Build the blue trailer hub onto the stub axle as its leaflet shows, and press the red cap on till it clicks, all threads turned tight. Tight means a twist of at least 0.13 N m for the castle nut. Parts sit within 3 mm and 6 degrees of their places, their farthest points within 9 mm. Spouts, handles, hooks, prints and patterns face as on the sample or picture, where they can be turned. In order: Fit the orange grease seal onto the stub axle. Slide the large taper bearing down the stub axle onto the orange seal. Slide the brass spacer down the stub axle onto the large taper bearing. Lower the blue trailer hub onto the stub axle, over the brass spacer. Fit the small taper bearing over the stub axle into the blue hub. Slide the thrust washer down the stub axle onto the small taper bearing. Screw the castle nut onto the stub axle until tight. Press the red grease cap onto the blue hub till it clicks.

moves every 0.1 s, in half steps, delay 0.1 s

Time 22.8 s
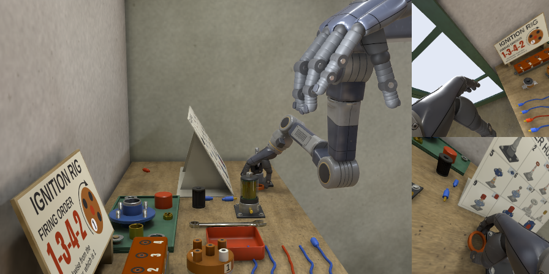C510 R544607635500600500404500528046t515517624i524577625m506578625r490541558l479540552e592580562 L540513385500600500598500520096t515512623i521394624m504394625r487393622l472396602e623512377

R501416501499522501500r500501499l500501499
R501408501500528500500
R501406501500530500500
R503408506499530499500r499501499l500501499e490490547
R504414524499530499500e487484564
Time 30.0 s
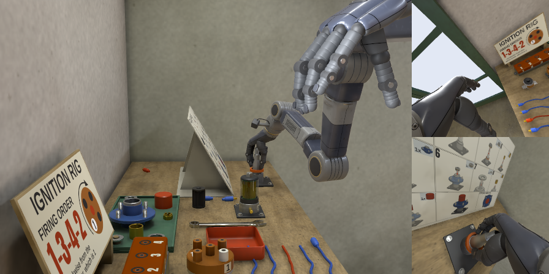C510 R546598657500600500444500583032t515523624i524570625m506570625r490540567l479539560e588578572 L540513385500600500598500520096t515512623i521394624m504394625r487393622l472396602e623512377

R501514499
R503516500
R503518500
R503518500
R503520500
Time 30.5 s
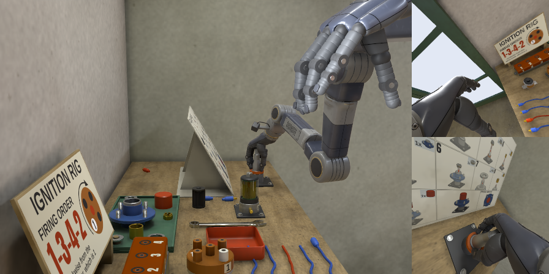C510 R546600657499600501444499583032t515523624i524569625m506570625r490540567l479539560e588578571 L540513385500600500598500520096t515512623i521394624m504394625r487393622l472396602e623512377

hold
R503520500m501501501
Ri500501501
hold
Rt500496501i499507501m500506501
R501514499t500486500i499518500m500517500
R503508500t500481500i499524499m500522500
R501502501t500482499m500521500
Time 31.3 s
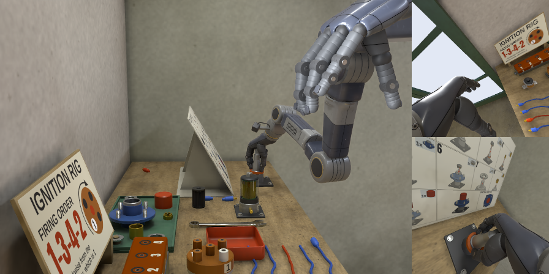C510 R546600657499600501444498583040t515519625i523574626m506574625r490540567l479539560e588578570 L540513384500600501598500520096t515512623i521394624m504394625r487393622l472396602e623512377

R501494501t500495500i501503500m500507500
R503490500t500502500i501496501m500497500
R503486500m500494500
R503474500i500497500
R501460501500498500500
